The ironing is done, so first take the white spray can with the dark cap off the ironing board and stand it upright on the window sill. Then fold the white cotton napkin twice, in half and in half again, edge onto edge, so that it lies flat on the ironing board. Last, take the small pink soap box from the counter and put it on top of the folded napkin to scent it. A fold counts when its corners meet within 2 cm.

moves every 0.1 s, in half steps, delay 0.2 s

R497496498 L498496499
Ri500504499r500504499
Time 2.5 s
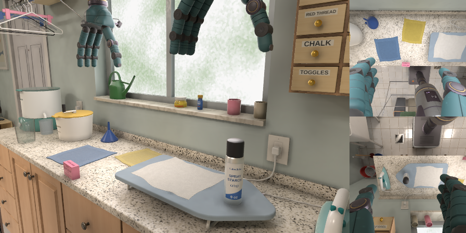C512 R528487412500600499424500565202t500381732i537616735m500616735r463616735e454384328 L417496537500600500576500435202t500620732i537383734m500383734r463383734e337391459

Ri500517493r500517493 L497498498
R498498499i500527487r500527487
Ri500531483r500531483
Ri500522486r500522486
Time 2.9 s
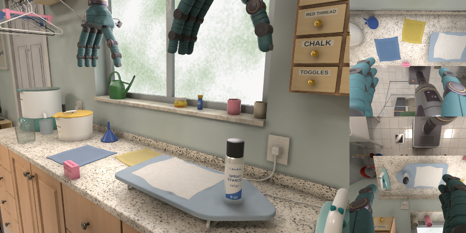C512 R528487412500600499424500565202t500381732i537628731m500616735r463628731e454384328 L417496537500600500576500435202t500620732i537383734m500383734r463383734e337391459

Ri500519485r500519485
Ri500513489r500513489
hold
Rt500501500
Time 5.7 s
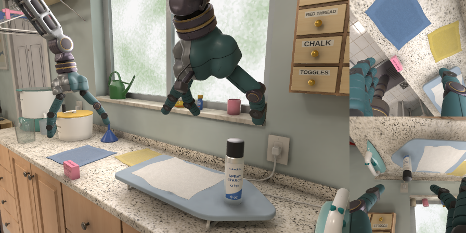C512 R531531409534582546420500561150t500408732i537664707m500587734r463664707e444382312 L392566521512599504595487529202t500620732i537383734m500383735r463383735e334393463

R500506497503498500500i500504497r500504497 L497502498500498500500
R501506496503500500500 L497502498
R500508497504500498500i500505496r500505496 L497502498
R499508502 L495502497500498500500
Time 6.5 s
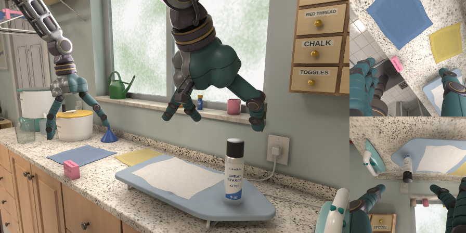C512 R532535409536580548420500560149t500410732i537663708m500587735r463663708e448383312 L392568520513599505594487532202t500620732i537383734m500383735r463383735e335393464

R500520503505498496500t500501500i500501499m500499500r500501499e542524478
R503526500t500503500i500502498m500493500r500502498e549530476
R504530498505500496500t500514501i500500499m500478500r500500499e549532476
R505530506508498496500t500503500i500504496m500499500r500504496e558536477
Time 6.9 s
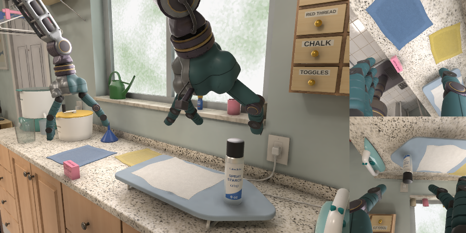C512 R532538410537579549420500560141t500413732i537660711m500583735r463660711e452385310 L391568520513599505594486532202t500620732i537383734m500383735r463383735e335393464

R505538511508498496500t500506500i500504496m500492500r500504497e567542481
R507548507505500496500t500499499i500510491m500508499r500510491e572548488
R509552509504500498500t500497499i500507494m500501499r500506494e572550495
R508550513t500502499e567550499
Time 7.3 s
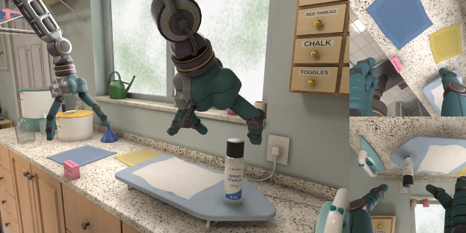C512 R534546411539576552420500560124t500420733i537657713m500572735r463660710e462391306 L392568520513599505594486532202t500620732i537383734m500383735r463383735e335393464

R508546513t500503500i500503497m500495500r500499500e563546505
R507542510501500498500t500515500i500498502m500478499r500494505e554540511
R507534510t500505500i500501499m500497500r500501500e545536512
R504528508t500502500m500501500e536530511
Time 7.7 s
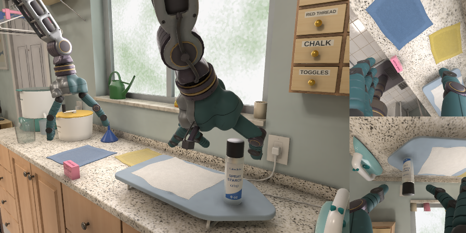C512 R536557414540575554420500560122t500421732i537663708m500571734r463663707e475401305 L392568520513599505594486532202t500620732i537383734m500383735r463383735e335393464

R503520507t500501500e527524510
R500510503t500503500e519514508
R498504499t500503500e511508505
Re505502503
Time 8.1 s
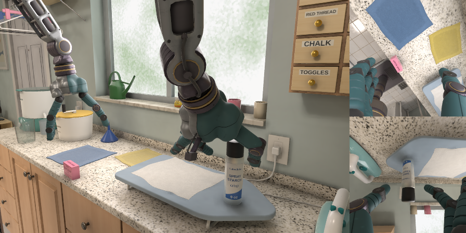C512 R538563416540574554420500559112t500427732i537664707m500567734r463664707e482407307 L392568520513599505594486532202t500620732i537383734m500383735r463383735e335393464

hold
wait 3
R497492498 L497494498
hold
hold
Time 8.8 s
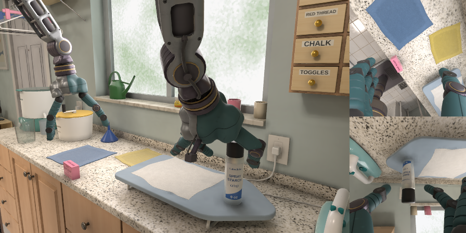C512 R538563416540574554420500560110t500429732i537664707m500567734r463663707e483408307 L392568520513599505594486532202t500620732i537383734m500383735r463383735e335393464

R496496499
hold
Rt500502500m500498500
R502500504m500497500
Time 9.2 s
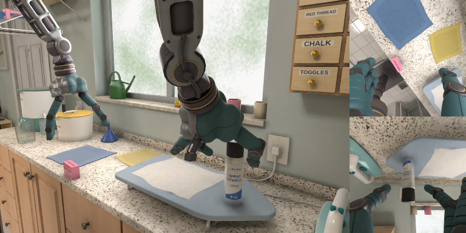C512 R537563416540574554420500560110t500429732i537664707m500567734r463663707e482407307 L391568520513599505594486532202t500620732i537383734m500383735r463383735e334393463

R506506509t500505500i500496503m500491500r500497502
R510510514t500504500i500500499m500496500r500501499
R510512517t500505500i500501499m500495500
R508510516t500505500i500503498m500497500
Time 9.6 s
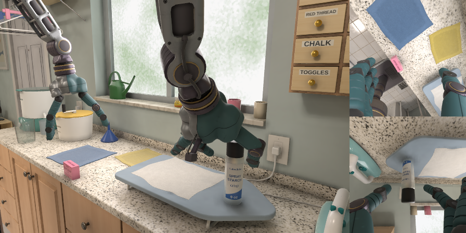C512 R538564417540574554420500560104t500431732i537663708m500564734r463662709e484408308 L391568520513599505594486532202t500620732i537383734m500383735r463383735e334393463

R507510515t500505500m500495500
R508510513t500505500m500495500
R510510514t500505500m500495500e522518518
R510508517t500505500m500495500e519518518
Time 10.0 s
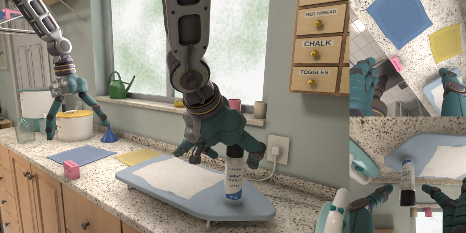C512 R540567421540574554420500559094t500437732i537665706m500558734r463662709e487411311 L392568520513599505594486532202t500620732i537383734m500383735r463383735e335393463

R508508516t500505500m500495500e519518518
R507510515t500505500m500495500e517516517
R506506512t500505500m500496500e516514516
R504504505t500505500e512510511
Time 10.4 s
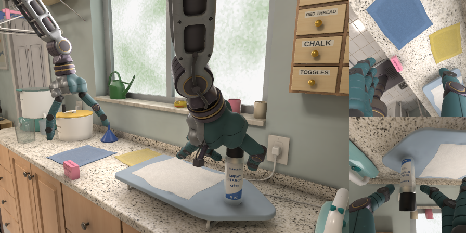C512 R543570424540574554420500559082t500442732i537664707m500552734r463662709e491414314 L392568520513599505594486532202t500620732i537383734m500383735r463383735e334393463

Rt500503499i500499501m500496499r500501499e505506506
Rt500502500i500499500m500499500r500502498e504504505
Rt500503499m500496499r500501499e504504505
Rt500507499i500497503m500491499r500498501e505502503
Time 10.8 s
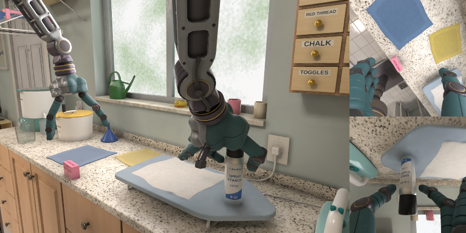C512 R544571426540574554420500560073t500447732i537664707m500548734r463662709e493416315 L392568520513599505594486532202t500620732i537383734m500383735r463383735e334393463

Rt500504500i500505495m500497500r500503497e504504505
Rt500504500m500497501e502504504
Rt500504501m500497501e502504504
Re505502503
